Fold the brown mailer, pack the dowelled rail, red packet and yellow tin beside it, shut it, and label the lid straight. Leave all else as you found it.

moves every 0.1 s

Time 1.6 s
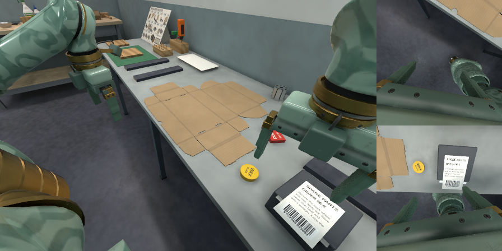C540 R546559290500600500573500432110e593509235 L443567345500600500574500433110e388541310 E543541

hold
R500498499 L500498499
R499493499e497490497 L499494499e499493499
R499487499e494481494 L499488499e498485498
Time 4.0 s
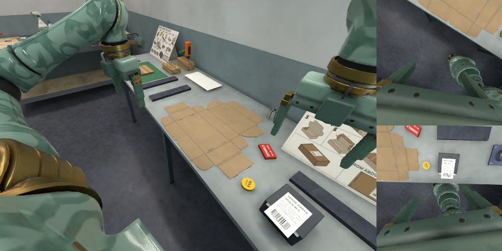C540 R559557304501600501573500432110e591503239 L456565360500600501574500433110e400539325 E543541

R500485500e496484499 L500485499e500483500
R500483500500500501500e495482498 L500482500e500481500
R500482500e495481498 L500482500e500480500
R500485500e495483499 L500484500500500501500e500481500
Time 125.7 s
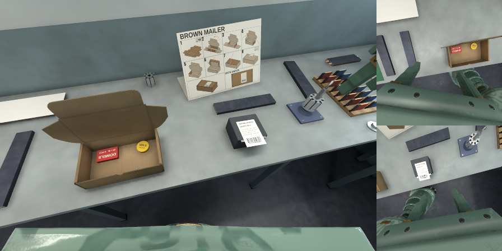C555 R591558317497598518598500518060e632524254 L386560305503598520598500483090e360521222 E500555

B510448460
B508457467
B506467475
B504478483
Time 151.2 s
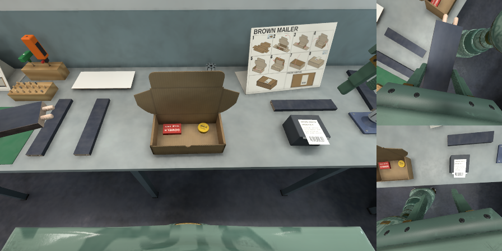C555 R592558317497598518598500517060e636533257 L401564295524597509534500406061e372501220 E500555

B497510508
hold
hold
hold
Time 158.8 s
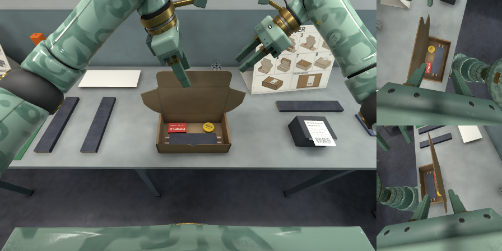C555 R541574361438579496499504600045e598556299 L499567339537593501501500400061e425554308 E500555

L453496521500499488500e467519486
L451498522501499487494
L450499523501499486500
L451500522501499486495
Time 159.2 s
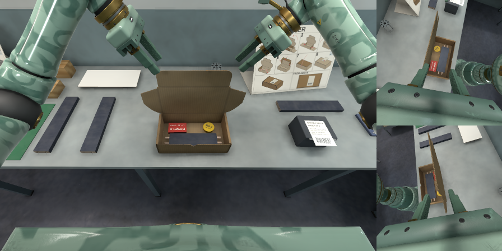C555 R541574361438579496500504600045e598556299 L480566348553584502502501400051e412561302 E500555

L453502521501499486500
L457506520501499487500e488513488
L466517515500499490500e495517489
L477529510500499493500
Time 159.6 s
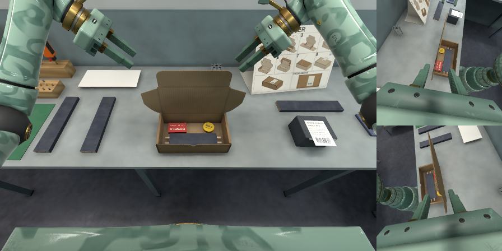C555 R541574361438579496500504600045e598556299 L462569357568573502503501400046e406567296 E500555

L488542505
L496551502
L500557500
L501554499500500500500e514529486
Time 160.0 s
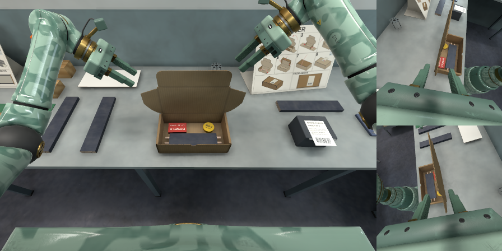C555 R541574361438579496500504600045e598556299 L459589359570571503503500400046e409578291 E500555

L500534499
L500512499
hold
hold
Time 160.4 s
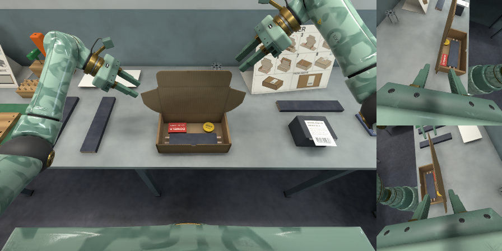C555 R541574361438579496499504600045e598556299 L458598358571571503503500400046e411582289 E500555

hold
hold
R499500500
L500498499
R499499500
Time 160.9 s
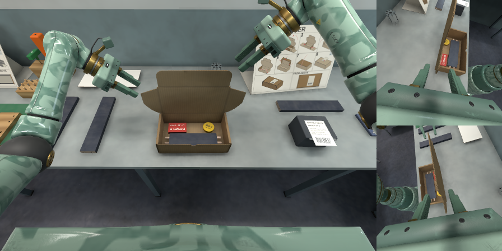C555 R540574361438579496499504600045e598556299 L458597358571571503504500400046e411582289 E500555

hold
hold
hold
R495506499500500500495 L508508500500500500491
R489513499501500500490 L516517502500500500484
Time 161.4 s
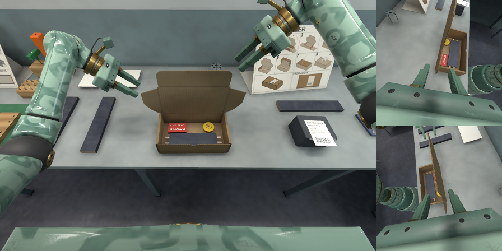C555 R540574361438579496500504600040e597556300 L459598359570571503503501400045e412582289 E500555

R486517499 L520522502
R486517499501501500495 L518520502
R486517498 L511512501500500500500
R487516498
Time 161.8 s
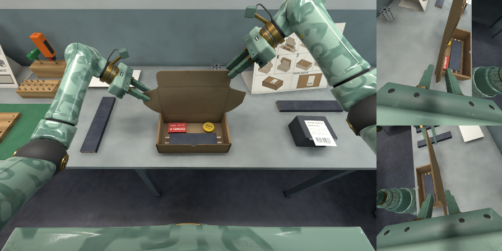C555 R534582361438579498500503600030e595562299 L467606359571571502503500400030e418586289 E500555

R492509499
hold
hold
R500499499500500500470 L500499499500500500470
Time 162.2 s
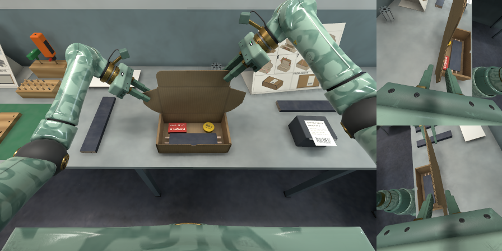C555 R532584361438579498500503600030e594563299 L467606359571571502503500400030e418586289 E500555

hold
hold
R500500500
hold
hold
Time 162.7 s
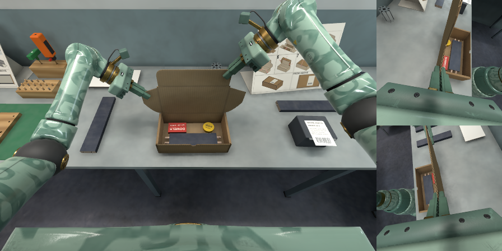C555 R532584361438579498500503600002e593563299 L466606359571571502503500400002e418586289 E500555

R500501495513500500500
R500501490525500500500e519530474
R500503487531500500500
R500504488531500500500
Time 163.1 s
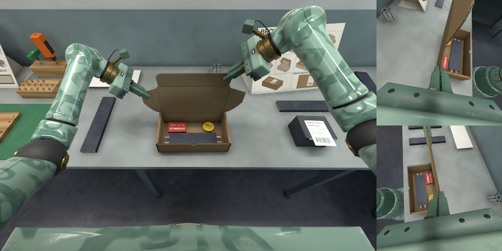C555 R532585358439576521501475597002e599573290 L466606360571571503503501400002e418586288 E500555

R500505490531499500500
R499506490531499500500
R499507491531499500500
R499508491532500500500e496538452
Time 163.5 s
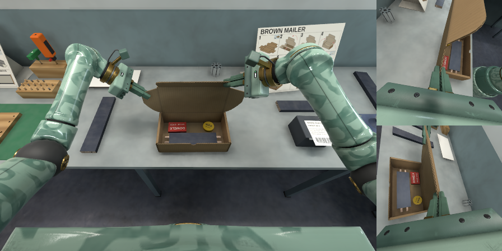C555 R532587354439560551501435576002e603587274 L466606360571571503503501400002e418586288 E500555

R500509492532500500500e491537450
R500509493531500500500e489532450
R500510494531500500500e490525453
R500510495529500500500e492517459
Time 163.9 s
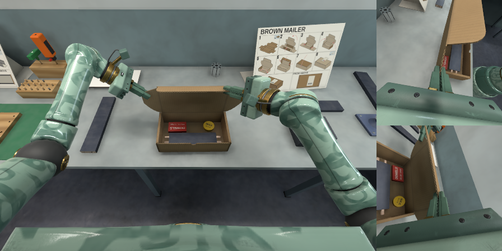C555 R532591351439532572500408540002e600600254 L466606360570571503503501400002e418586288 E500555

R500506496519500500500
R500502499506500500500
R499497502490499500500
R499493503478499500500
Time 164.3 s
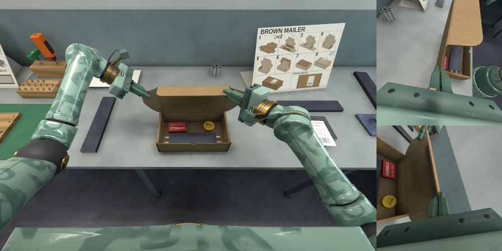C555 R532592351439524575500405531002e599602250 L466606360570571503503501400002e418586289 E500555

R499492504473500500500e504485539
R499492505472500500500e505480542
R499493506472500500500
R499493505474500500528
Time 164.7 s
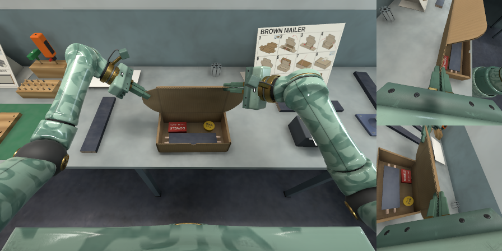C555 R532588353439553559500425567002e602593268 L466606360571571503503500400002e418586289 E500555

R499496503484500500500
hold
hold
R503496498500500501509
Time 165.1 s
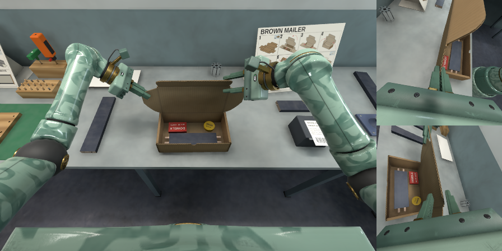C555 R531587354439561551500436577030e603588274 L466606360571571503503500400002e418586289 E500555

R515488492497500501500
R528481487494500500500
R537489492487499501500
R540504503480498503504e517478505
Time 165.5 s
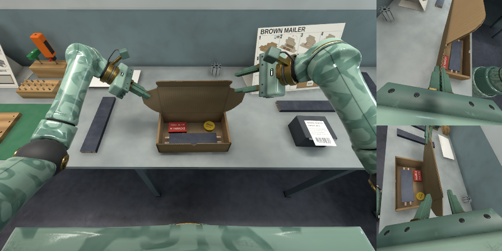C555 R541582351438565544501444583039e611581273 L466606360571571503503500400002e418586289 E500555

R538518514474498504500e505481514
R533525519471498505500e495481524
R525528520470497505500e484481532
R517528519470497505500
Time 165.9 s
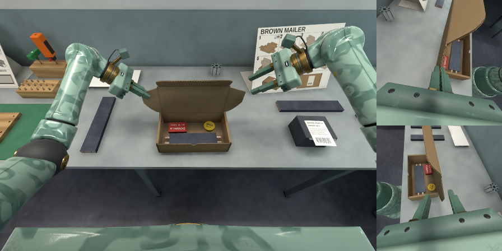C555 R555592357432572514500481598043e609573282 L466606359571571502503500400002e418586289 E500555

R508520514479499503500
R503509506491500501503
L500500499
hold
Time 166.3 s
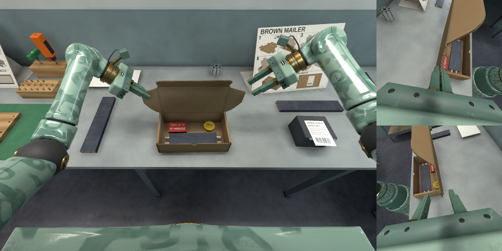C555 R557597361429570499499500600046e603569290 L466606360571571503503500400002e418586289 E500555

hold
hold
R492508500500500500492
R483516501500500500484
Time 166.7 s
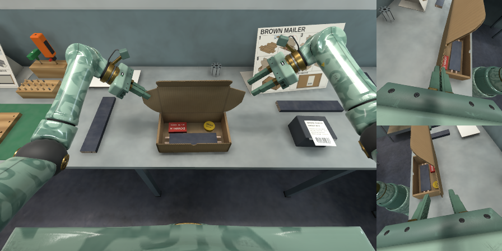C555 R556598361429570500499500600046e603570290 L466606360571571503503500400002e418586289 E500555

R479521502
R480520502
R488512501
hold
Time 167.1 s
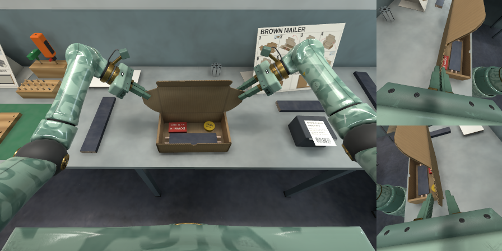C555 R549606362429570499499500600030e598574291 L467606360571571502503500400002e418586289 E500555

R500500499
R500500499500501500470
hold
hold
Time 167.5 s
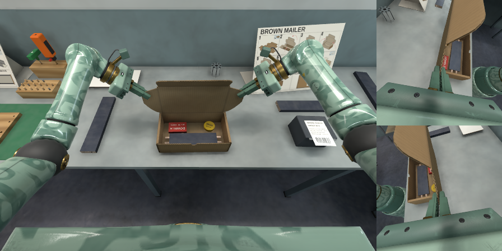C555 R549606362429571500500500600002e598574290 L466606360571571503503500400002e418586289 E500555

hold
hold
hold
R500499496500511500500 L500500497500490500500
R499499493500523500500 L501500495500480500500
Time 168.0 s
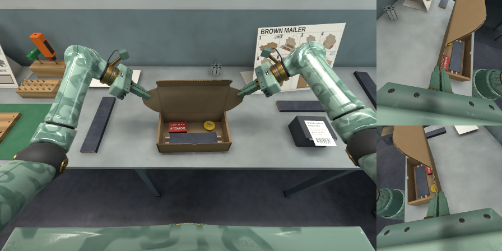C555 R549606361430571507510500599002e600575288 L467606359570571509512500401002e417587286 E500555

R498499490500525500500 L502500493500477500500e498524473
R498499491500522500500 L502501493500479500500
R497500493500521500500 L503501495500480500500
R497500493500520500500 L503501494499480501500
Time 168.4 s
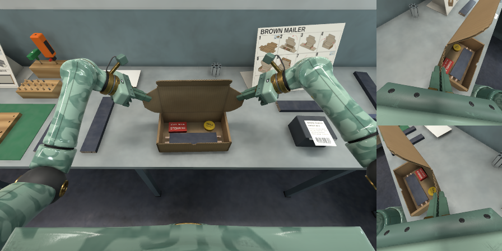C555 R548606358436570531542499591002e609581276 L467606357564570531542501409002e416596276 E500555

R496500493500520500500 L503501493499479501500
R496500494500521500500 L504502493500479501500e510516480
R496500494500521500500 L505502493500479501500e514516480
R496500493500521500500 L505503493500479500500e516514482
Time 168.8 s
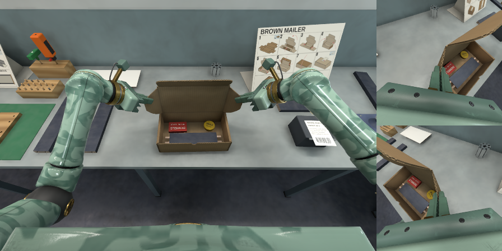C555 R546606355448570549568499574002e612584269 L469606354552569550568501427002e420602268 E500555

R495501494500521500500e493513490 L505503494500479500500e518512484
R494501495500521500500 L506504495500479500500e522512485
R494501496500521500500 L506504495500479500500e525511486
R494501495500521500500 L507504495500479500500e528509486
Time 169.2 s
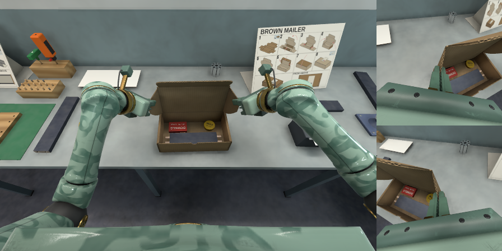C555 R544606353465568564587498549002e608590265 L471606352534568565588502452002e428608260 E500555

R494501496501521501500 L507505496500480500500e529508487
R494501496502520501500 L507505496500481500500
R494500497502520501500 L507506496501481500500
R494501497502521501500 L508506496501479500500
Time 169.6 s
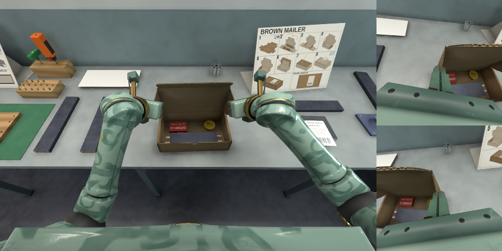C555 R541607351485566574598499521002e598598263 L474606350514565575598501480002e440610255 E500555

R492502496503525502500 L509508495502476499500
R492502494505527503500 L509509494504474498500e527501487
R494503492508521503500 L507510492507480498500e509502486
R497505491511512501500 L504512491510489499500e491504483
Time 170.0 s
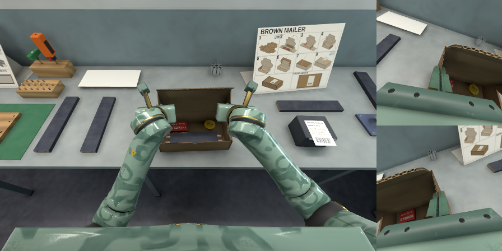C555 R538608349507557582599502489002e582606259 L477607347492556583599498512002e450611248 E500555

R500509487517504500500 L500515488515496500500e471506475
R502513483522500500500 L498519484519500501500e460504470
R502517481522499500500 L497523481520501501500e462502470
R501520482518500500500 L498525481517500500500e473500474
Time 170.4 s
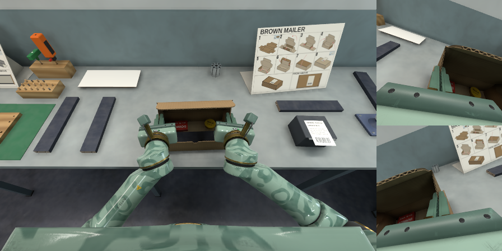C555 R538614342508530595599506490002e591606248 L477613341493528596599493509002e435613237 E500555

R500523484510499501500 L498528484508500499500e485499481
R500525486502498502500 L498530486500500498500e492498485
R500526489498498502500 L498532488497500498500e494499489
R500525492498498503500 L497531490496501498500e495499492
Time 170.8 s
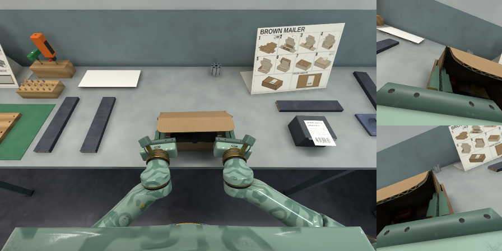C555 R538623337504522597599509493003e594606241 L478622336495521598599491507002e429612231 E500555

R501522495 L497528493496501498500e496499494
R501517497496499501500 L497523496494500498500
R501503500488499500500 L497509499487499499500
R502489503480499499500 L496496501478499500500
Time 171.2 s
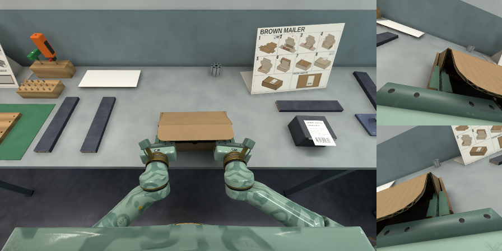C555 R538627336502531595599509495002e595606240 L477626335497530595599491506003e428612230 E500555

R502480507474498498500e500497521 L496486505472500501500e517503515
R502478508474498497500e493499527 L497484506473502502500
R501483506484498498500 L498488505482502501500
hold
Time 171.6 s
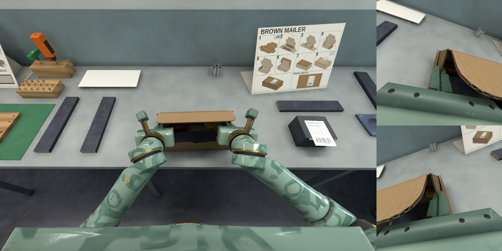C555 R539620338501558581600505496002e593605249 L477620336499557582600495505002e435613236 E500555

R501497500500501500500
hold
hold
L500500500500500500500
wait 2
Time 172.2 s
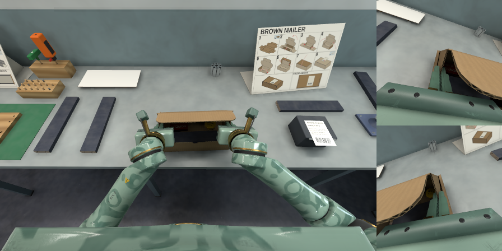C555 R539620338501558581600504495002e593605249 L477620336499557582600495504002e436613237 E500555

hold
L500500500500500500500
hold
R500499500
hold
R500499500501500500512 L500500499500500500512
hold
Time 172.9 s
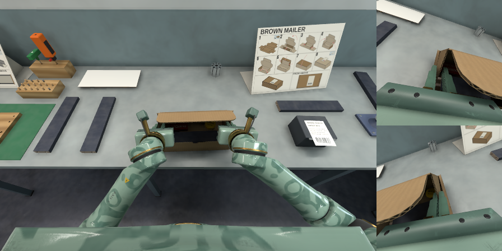C555 R539620338501558581600504496002e593605249 L477620336499557582600496504014e435613237 E500555

L500499500
hold
hold
hold
hold
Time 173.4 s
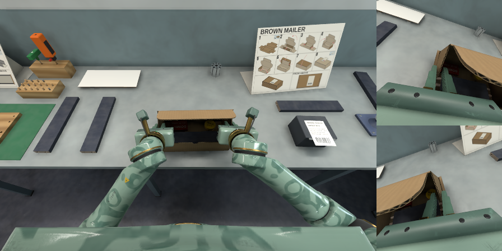C555 R539620338501558582600504495014e593605249 L477620336499557582600496504014e436613237 E500555

R503495491500499500500 L496495491
R508486477499498499506 L490487477499501501504
R519486473497495497500 L479487473498505502500
R531493481495490495511e546474491 L468494480497510503508e455493487
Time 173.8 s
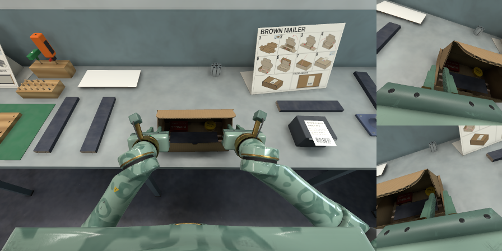C555 R542616331499559581600503499020e598603244 L472616329501558581600497501018e432613232 E500555

R534498495492484492500e555461505 L466502495495518505500
R529497507490479489512e550455518 L473505506493525507509
R521494515488475487500 L481505513492530508500
R517491519486472486512 L487506515492532508508
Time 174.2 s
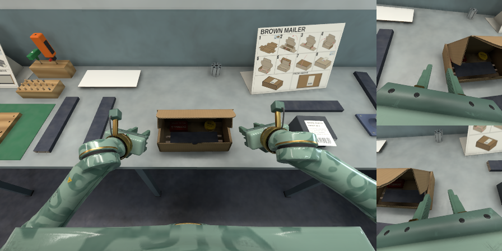C555 R554614332487570570596490527043e618586250 L462618330520566573595505469035e406605237 E500555

R515489520485471485500 L491506516491534508500
R514488519485471485512 L494506515491534509509
R508484515486471485500 L499504513491534509500
R501478510486471486512 L506504511491535508509
